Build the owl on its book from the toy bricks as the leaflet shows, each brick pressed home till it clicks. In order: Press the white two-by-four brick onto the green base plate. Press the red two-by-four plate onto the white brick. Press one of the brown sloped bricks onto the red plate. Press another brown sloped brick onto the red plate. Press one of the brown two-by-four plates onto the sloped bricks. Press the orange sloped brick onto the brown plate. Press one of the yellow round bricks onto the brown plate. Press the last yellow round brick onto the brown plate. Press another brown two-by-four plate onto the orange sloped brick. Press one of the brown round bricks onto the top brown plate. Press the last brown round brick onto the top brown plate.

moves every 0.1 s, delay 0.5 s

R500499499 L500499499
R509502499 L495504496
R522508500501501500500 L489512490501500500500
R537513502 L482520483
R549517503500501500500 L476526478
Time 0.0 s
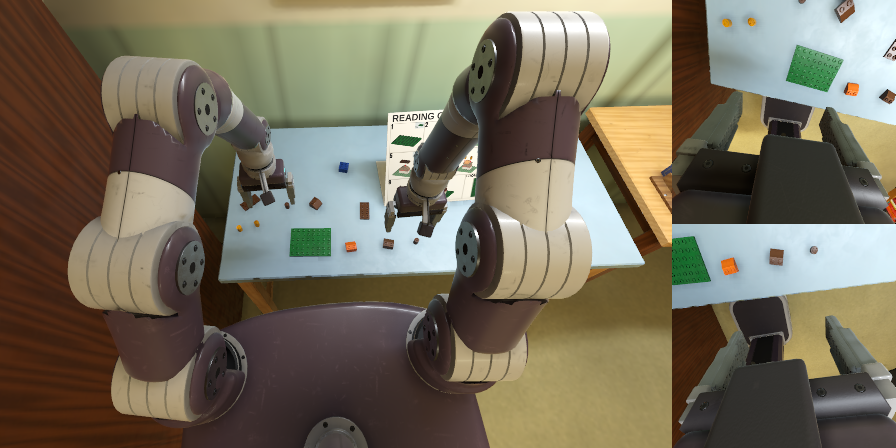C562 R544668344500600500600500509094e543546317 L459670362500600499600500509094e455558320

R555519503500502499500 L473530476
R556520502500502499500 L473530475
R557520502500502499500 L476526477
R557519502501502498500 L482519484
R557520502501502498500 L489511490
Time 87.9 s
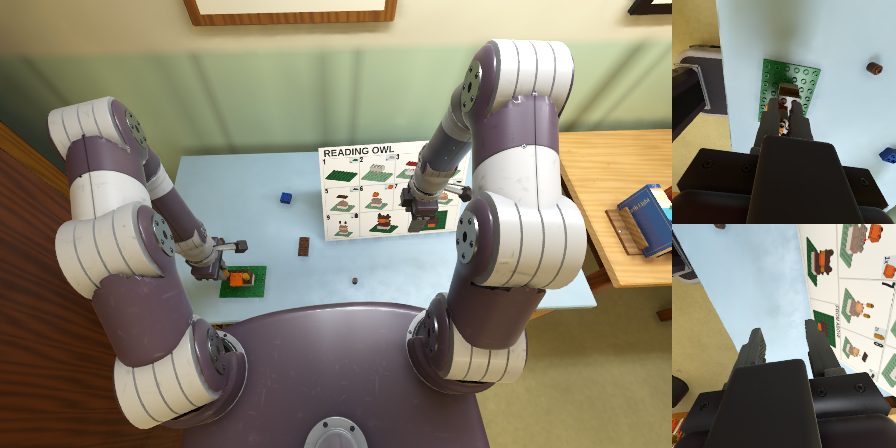C562 R549679354500600500500500600049e547557326 L423706328500600500501500600014e422579329

L498504500
L499508500
L500510500
L501510499
L503508499
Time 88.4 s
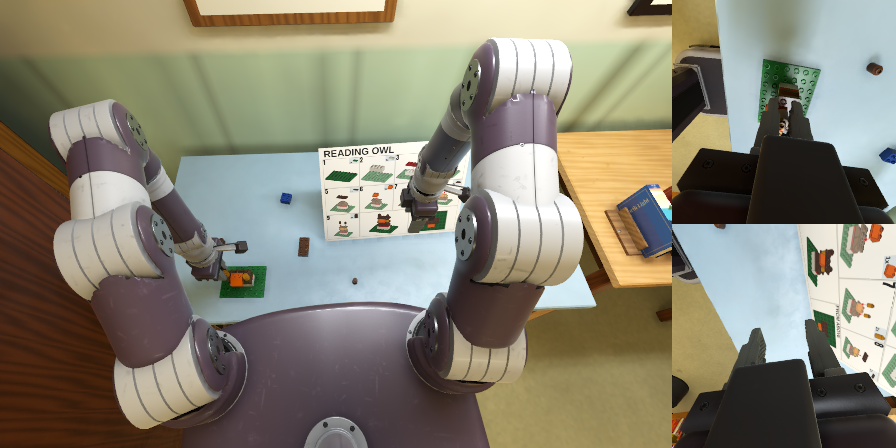C562 R549679354500600500500500600049e546558326 L423706328500600500501500600014e422579329

L502507499
L501505499
L500503499
hold
hold
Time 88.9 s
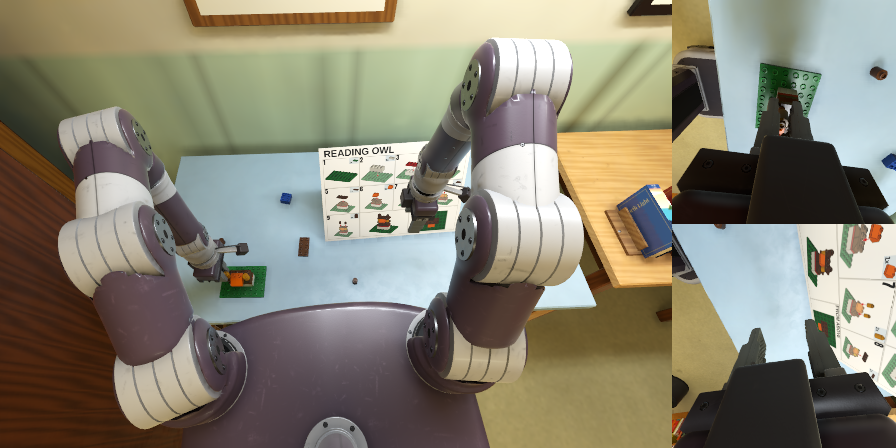C562 R549679354500600500500500600049e547558326 L422711328500600500501500600014e422585330

L500502499
L500504499
hold
hold
L500500499
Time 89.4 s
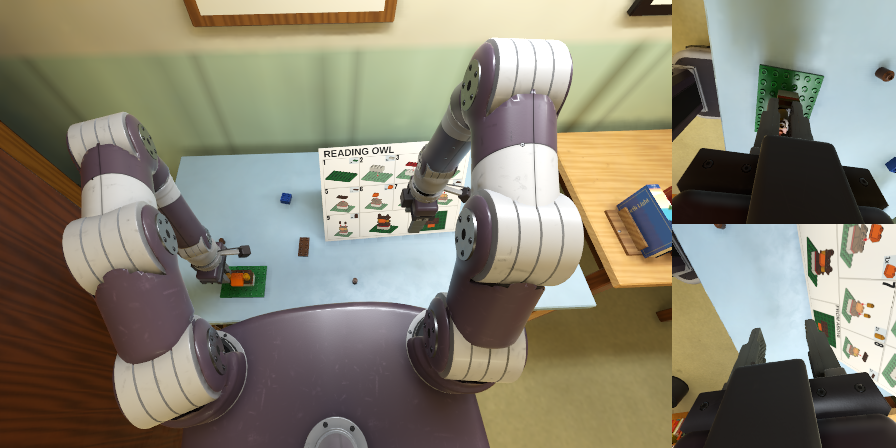C562 R549679354500600500500500600049e546558327 L423713328500600500501500600014e421586331

L500499499
hold
hold
L500499499500500500540
L500499499500500500540
L500499500500500500540
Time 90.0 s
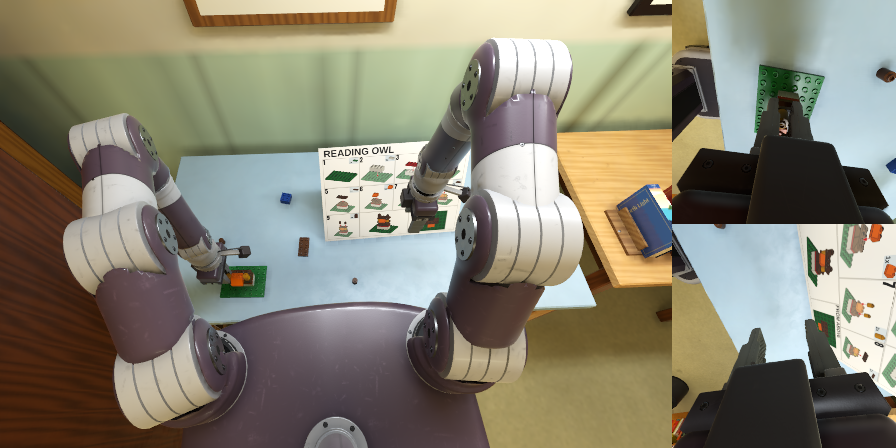C562 R549679354500600500500500600049e546558327 L423714328500600500501500600014e421587331

L501499500500500500536
hold
hold
L500492499
L500478499
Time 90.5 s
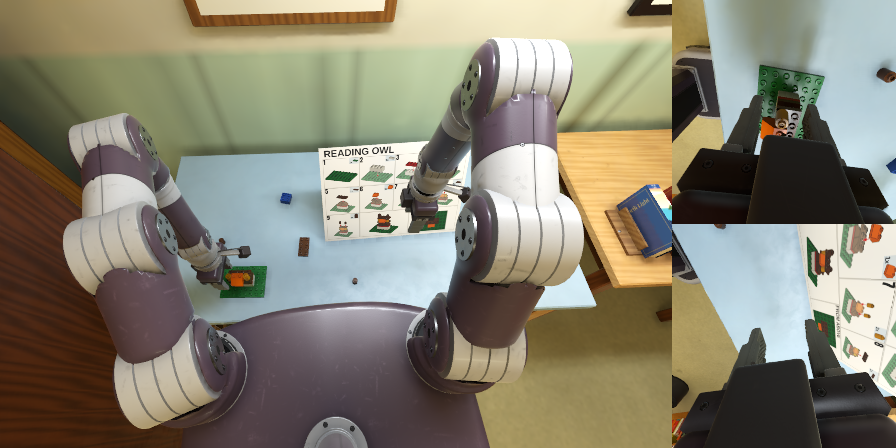C562 R549679354500600500500500600049e546558327 L423714328500600500501500600072e421587331

L511474505
L529481516
L543493524
L548504528500501500500
L549510529500502499500
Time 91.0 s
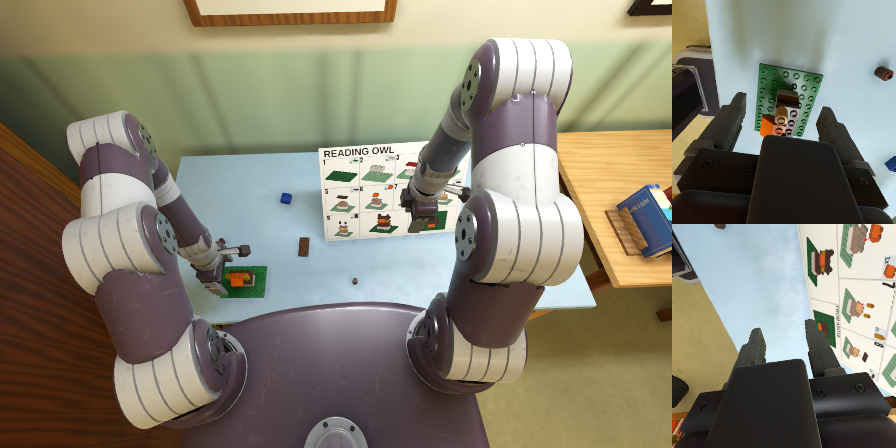C562 R549679354500600500500500600049e547558326 L423710328500600500501500600086e422582330

L549512528
L549512528
L548512529501501500500
L548514530501502500500
L548517528
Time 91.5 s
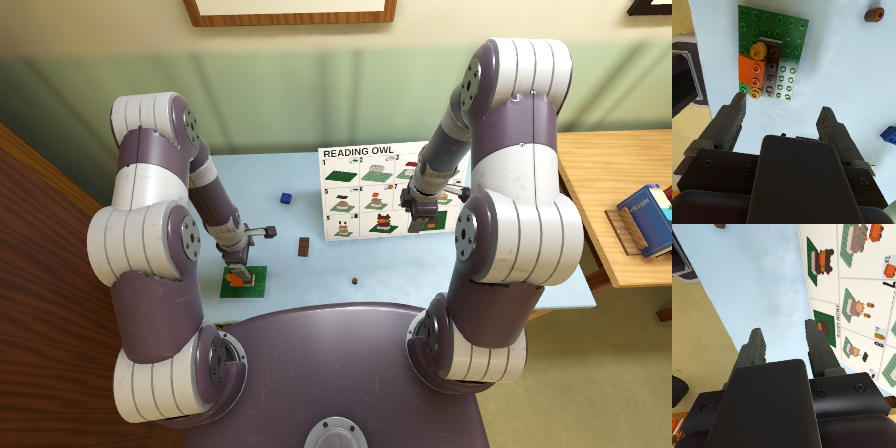C562 R549679354500600500500500600049e546558326 L443707340499600500502500600086e444580334

L539520521
L524521512
L510516505501501499500
L503508501
hold
